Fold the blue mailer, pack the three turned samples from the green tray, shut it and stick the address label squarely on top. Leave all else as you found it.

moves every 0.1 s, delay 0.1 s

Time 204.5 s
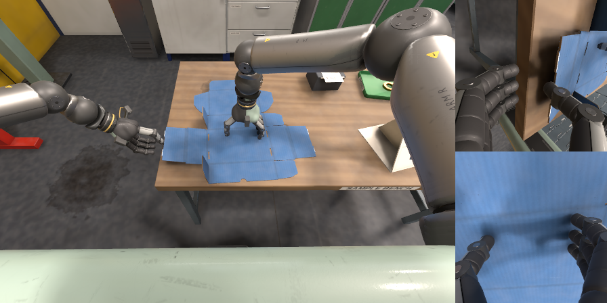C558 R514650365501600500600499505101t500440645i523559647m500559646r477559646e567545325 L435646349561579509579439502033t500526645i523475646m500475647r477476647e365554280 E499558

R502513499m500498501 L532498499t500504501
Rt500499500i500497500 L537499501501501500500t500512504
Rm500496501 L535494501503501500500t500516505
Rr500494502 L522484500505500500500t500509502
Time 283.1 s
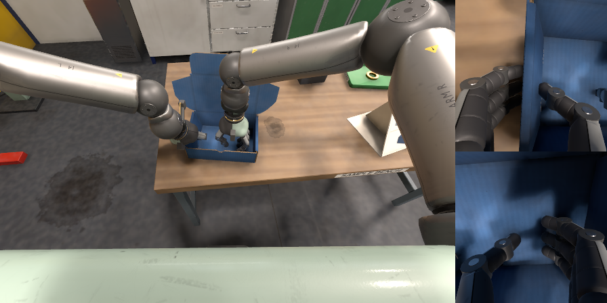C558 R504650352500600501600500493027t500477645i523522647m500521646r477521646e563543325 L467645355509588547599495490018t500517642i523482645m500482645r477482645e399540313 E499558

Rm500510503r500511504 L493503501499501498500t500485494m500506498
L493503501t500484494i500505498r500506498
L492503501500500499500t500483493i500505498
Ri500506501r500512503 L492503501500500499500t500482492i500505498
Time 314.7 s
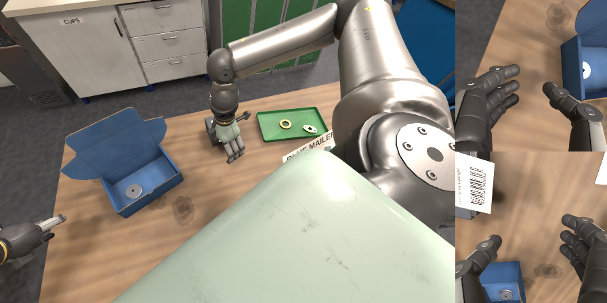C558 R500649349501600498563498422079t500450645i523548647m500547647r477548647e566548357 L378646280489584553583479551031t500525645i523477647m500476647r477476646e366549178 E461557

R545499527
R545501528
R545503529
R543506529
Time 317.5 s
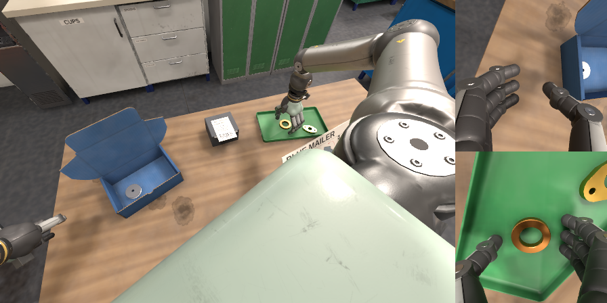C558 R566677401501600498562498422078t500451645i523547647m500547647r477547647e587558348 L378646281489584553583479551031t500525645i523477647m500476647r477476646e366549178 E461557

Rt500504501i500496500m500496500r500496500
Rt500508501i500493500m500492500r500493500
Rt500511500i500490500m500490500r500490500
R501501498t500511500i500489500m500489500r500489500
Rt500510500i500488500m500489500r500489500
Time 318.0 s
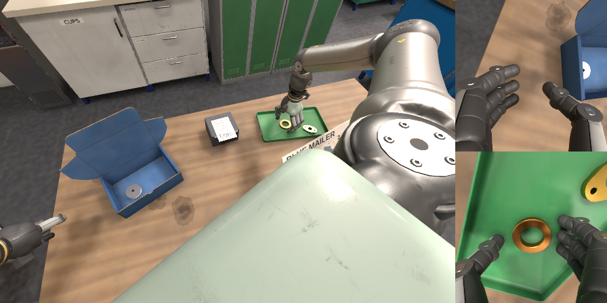C558 R566677401501600498563498422068t500455645i523541647m500541647r477541647e588558347 L378646281489584553583479551031t500525645i523477647m500476647r477476646e366549178 E461557

Rt500511500i500488500m500489500r500489500
Rt500512500i500495500m500500499r500494500
Rt500511500i500495500m500503500r500495500
Rt500504499i500498499m500495499r500498499
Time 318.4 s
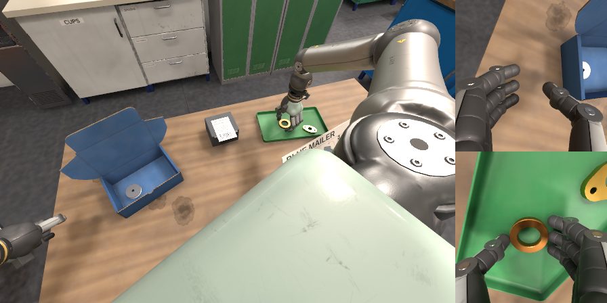C558 R566677401501600499562498422051t500463645i523530647m500532647r477529647e588558348 L378646281489584553583479551031t500525645i523477647m500476647r477476646e366549178 E461557

Rt500507498i500495498m500489498r500496498
Rt500512497i500494498m500485498r500494498
Rt500513497i500495499m500488498
Rt500515497i500494499m500487498r500495499
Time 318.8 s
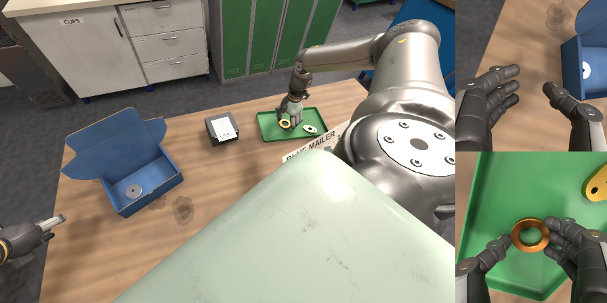C558 R566677401501600499563498422048t500465645i523525645m500531647r477523645e588558347 L378646281489584553583479551031t500525645i523477647m500476647r477476646e366549178 E461557

Rm500486498r500496500
Rt500515497
hold
R502500498
R501490497
R499475496
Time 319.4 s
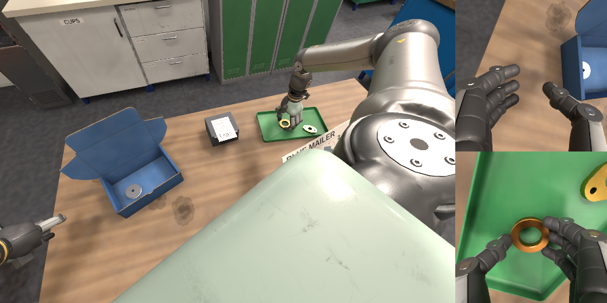C558 R566677400502600498563497422048t500466645i523524645m500531647r477521646e588558347 L378646280489584553583479551031t500525645i523477647m500476647r477476646e366549178 E461557

R494460494m500485497r500497499
R490453490t500500501i500505501m500502500r500506501
R480461482i500506502
R473475478500500500500
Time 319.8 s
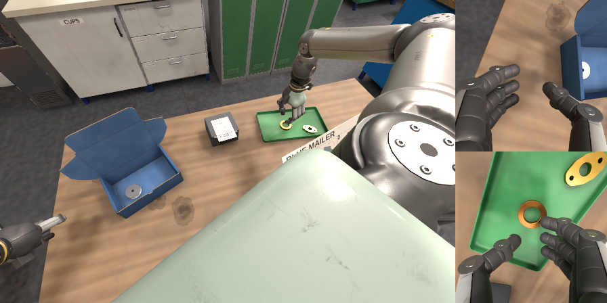C558 R562660398501600498562498422028t500476643i523523645m500522645r477522646e594554343 L378646280489584553583479551031t500525645i523477647m500476647r477476646e366549178 E461557

R482489485
hold
hold
hold
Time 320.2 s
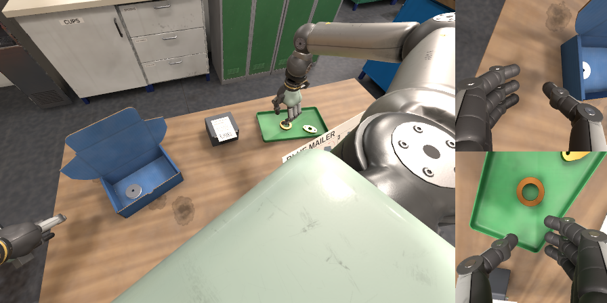C558 R556656393502600498562498422035t500473644i523526647m500526646r477526646e597553341 L378646281489584553583479551031t500525645i523477647m500476647r477476646e366549178 E461557

hold
hold
R496498496 L500500499
R490498491 L501501499
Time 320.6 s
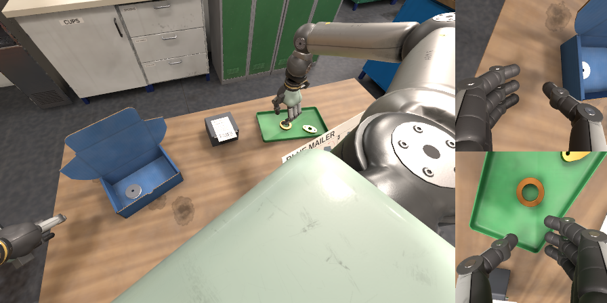C558 R556656393501600498562498422035t500473644i523526647m500526646r477526646e596553341 L378646281489584553583479551031t500525645i523477647m500476647r477476646e366549178 E461557

R478497481 Le500504500
R465496471
R459495465 L500499498501500500500
R459496465
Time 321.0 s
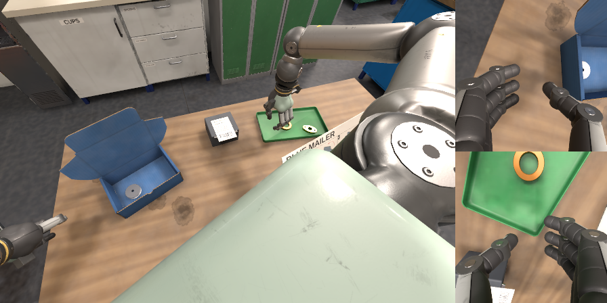C558 R545655383501600499562498422035t500473644i523526647m500526646r477526646e596553342 L378646281489584553583479551031t500525645i523477647m500476647r477476646e366550178 E461557

R459496466
R459496466500500501500
R459496466e478497515
R460496466e473496517
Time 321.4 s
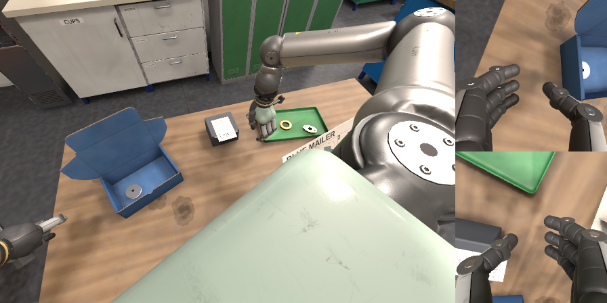C558 R527654369501600499562499422035t500473644i523526647m500526646r477526646e590553346 L378646281489584553583479551031t500525645i523477647m500476647r477476646e366550177 E461557

R460496466
R460496466
R459496466
R460496466
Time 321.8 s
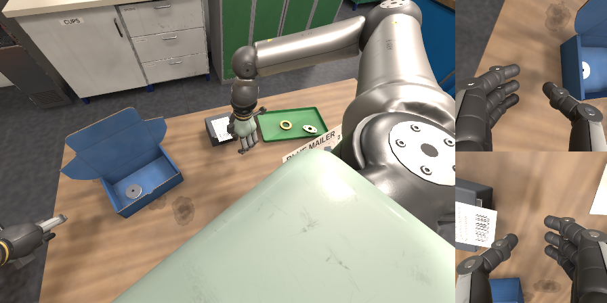C558 R509652354501600499562499422035t500473644i523526647m500526646r477526646e577552353 L378646280489584553583479551031t500525645i523477647m500476647r477476646e367550177 E461557

R459496467e453498515
R458497468e449497512
R456498472e445495510
R453499477e442493506
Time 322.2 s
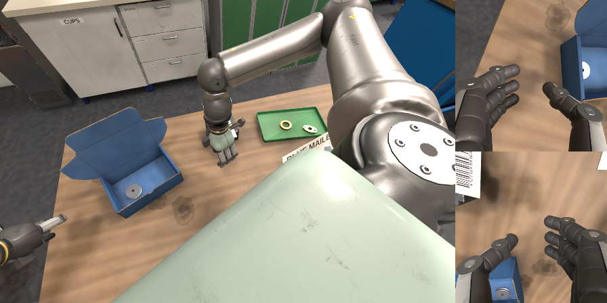C558 R490651340501600499562499422035t500473644i523526647m500526646r477526646e557552359 L378646280489584553583479551031t500525645i523477647m500476647r477476646e367551177 E461557

R452500484e444495502
R450500489e445498497
R449502491
R449502492
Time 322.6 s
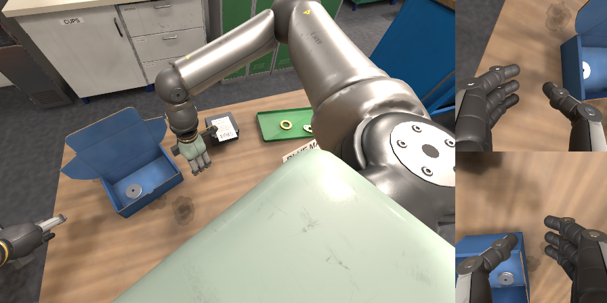C558 R469651334501600499562499422035t500473644i523526647m500526646r477526646e533549360 L378646280489584553583479551031t500525645i523477647m500476647r477476646e367550177 E461557

R449502493
R449502493500500500500e450503484
R449502492499500500500e449494480
R449503492e450493476
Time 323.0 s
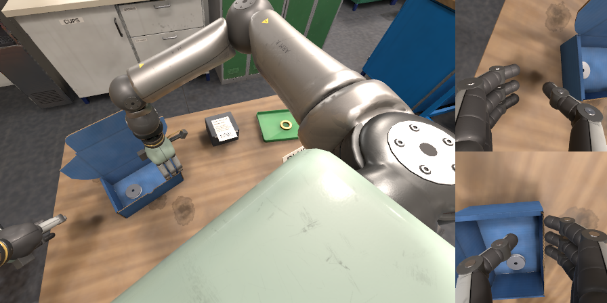C558 R445653331502600498562498422035t500473644i523526647m500526646r477526646e511551355 L378646280489584553583479551031t500525645i523477647m500476647r477476646e367550177 E461557

R451506493
R456513494
R473529497
R489543499
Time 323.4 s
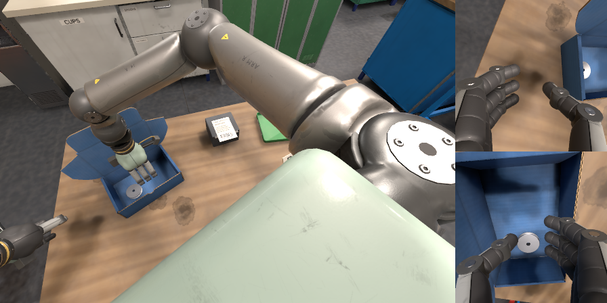C558 R425658328502600498562497422035t500473644i523526647m500526646r477526646e491552344 L379647280489584553583479551031t500525645i523477647m500476647r477476646e367550178 E461557

R500542500
R502534500
R502524500
R502516500
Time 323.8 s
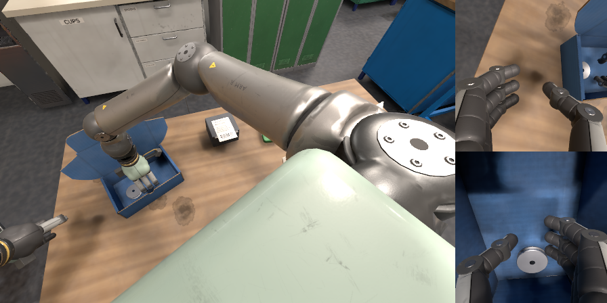C558 R424675328502600498562497422035t500473644i523526647m500526646r477526646e486564338 L379647280489584553583479551031t500525645i523477647m500476647r477476646e367550177 E461557

R502507500
R502502499
Rt500499501
hold
hold
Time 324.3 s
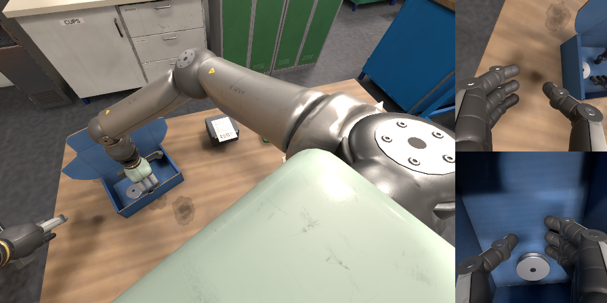C558 R423678328501600499562498422035t500473644i523526646m500526646r477526646e485566338 L378647281489584553583479551031t500525645i523477647m500476647r477476646e367550178 E461557

Rt500498501
L502499500
L502498501
hold
Rt500498501
Rt500497502
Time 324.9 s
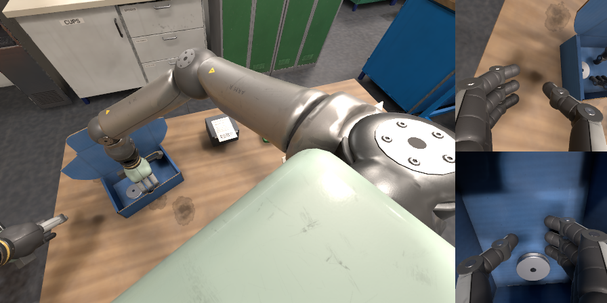C558 R423678328501600499562499422035t500473644i523526646m500526646r477526646e485566338 L379646281489584553583479551031t500525645i523477647m500476647r477476646e367550178 E461557

hold
R502494499t500492502i500504500m500504501r500504500
R502480499t500487501i500507500m500507500r500508500
R502464500i500509500m500508500r500509500
R502451500t500495499i500506500m500506500
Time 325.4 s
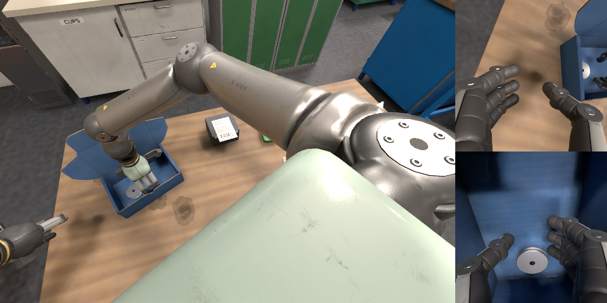C558 R424672328501600498562498422047t500465646i523531647m500530646r477531646e486564338 L379646281489584553583479551031t500525645i523477647m500476647r477476646e367550178 E461557

R513453501t500502499i500501500m500501500r500501500
R530465505t500500499i500502500m500503500r500502500 L502499499
R544479509t500496499i500506500m500506500r500505500
R551489511t500491500i500509500m500509500r500509500
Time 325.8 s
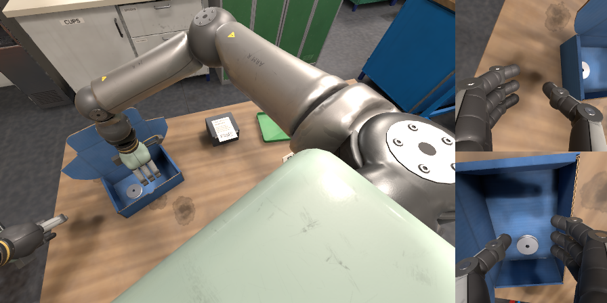C558 R432655330501600499562498422054t500463645i523535647m500535646r477535646e494553346 L379646281489584553583479551031t500525645i523477647m500476647r477476646e367550178 E461557

R554495511t500489500i500511500m500511500r500511500
R554496511t500491500
R554495511r500505500
R554495510
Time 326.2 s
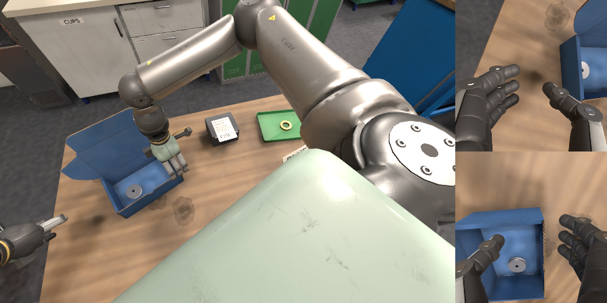C558 R454652334501600498562498422075t500453645i523546647m500546647r477546646e514550356 L379646281489584553583479551031t500525645i523477647m500476647r477476646e367550177 E461557

R554496511
R554496512
R554497515e552495502
R552497517
